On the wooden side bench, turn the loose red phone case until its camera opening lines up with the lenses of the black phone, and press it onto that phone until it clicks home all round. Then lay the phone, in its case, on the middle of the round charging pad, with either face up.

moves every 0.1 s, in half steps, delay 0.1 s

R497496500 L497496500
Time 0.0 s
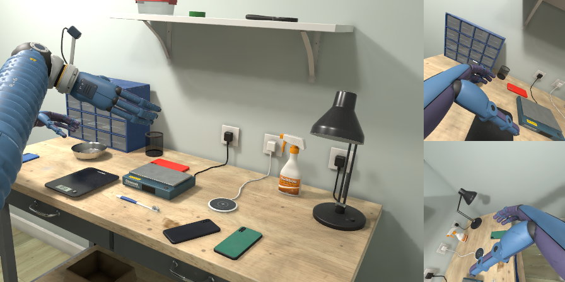C517 R455548480554537576574523437116t515473639i523611642m506611642r489611637e422565342 L376601587591541503503500400116t515527639i523389642m506389642r489389637e231603630

R496492498 L496492498
R495482496e510494503 L496480498e507510500
R494468495502500499500e515484503 L495468496502500499500e509508498
R495456496e518470504 L496454498e506494495
R495450496e516460505 L496450498e505482494
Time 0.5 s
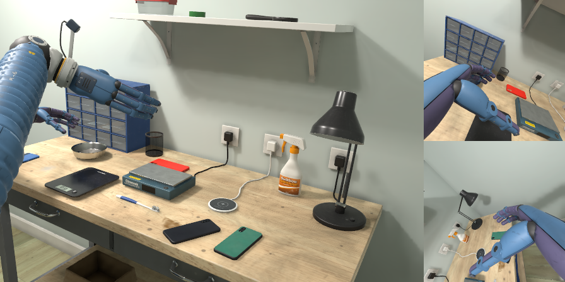C517 R455543479554536576574523437116t515473639i523611642m506611642r489611637e424563342 L376596586591541503503501400116t515527639i523389642m506389642r489389637e232603630

R496442498e512452506 L497442500e505476494
R496444501e509452505 L497446500e502474493
R497452502e511458504 L497452500e502472493
R497456500e511462504 L497458500e501472494
R497458500e510462503 L497460500e500472493
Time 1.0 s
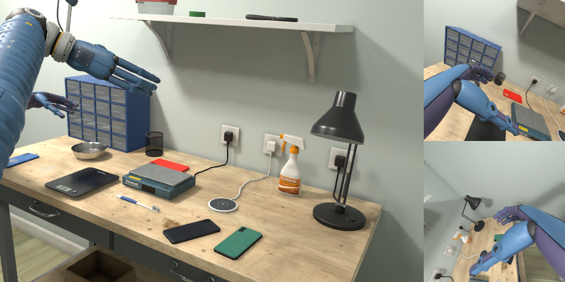C517 R455530479554537576574523437116t515473639i523611642m506611642r489611637e426551343 L376583586591541503503501400116t515527639i523389642m506389642r489389637e233596628

R497456500e510460503 L497458500e500472493
R496452501e508458504 L497454500e501470494
R496456501e508462504 L497456500e501470494
R497462500e510466503 L497464500e501474494
R497456500e510462503 L497458500e501472494
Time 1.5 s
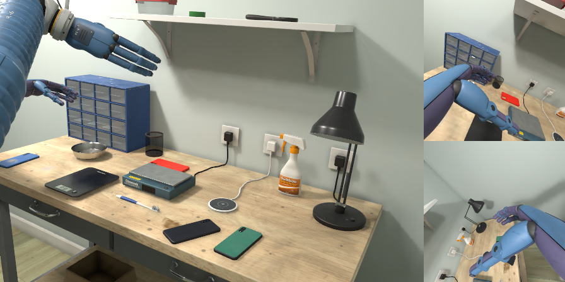C517 R455519479554537576574523437116t515473639i523611642m506611642r489611637e427540343 L376572586591541503503501400116t515527639i523389642m506389642r489389637e232587627

R497454500e511460504 L497454500e501470494
R497454500e512460506 L497456500e504470495
R497454502e513462507 L498456501e504472495
R497460502e516466508 L498462501e504478495
R497472502e519478508 L496472501e502486496
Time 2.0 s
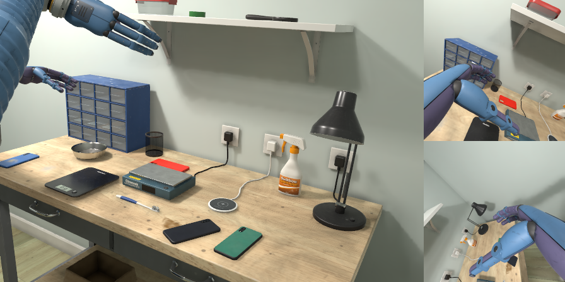C517 R455508480554536576574523437116t515473639i523611642m506611642r489611637e429529344 L376561586591541503503501400116t515527639i523389642m506389642r489389637e232579625

R498484501e519494508 L496484501e503498498
R497494500498500501500e513504507 Le504508499
L497500500498500501500
hold
hold
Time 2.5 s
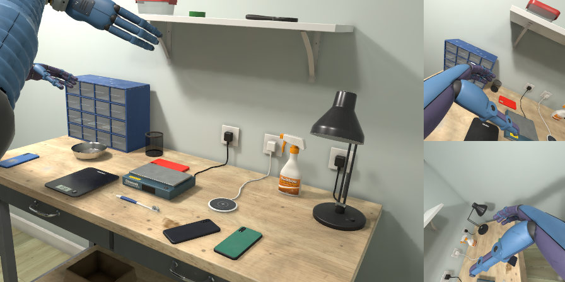C517 R456506480553538576574523437116t515473639i523611642m506611642r489611637e433526345 L376559587591542503503500400116t515527639i523389642m506389642r489389637e232578625

hold
hold
R500496500
R508498504500498500500
R518502507500496500500
